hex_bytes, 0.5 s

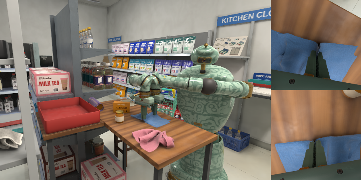R 54 342 900, 0 100 0, -73 0 68, 3. L 121 341 964, 0 100 -1, 73 -1 -69, 3. Base. Camera 374, 0 20 98, 100 -2 0

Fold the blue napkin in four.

8037DE778800800800F9E7F981C768800800800FA7800800800
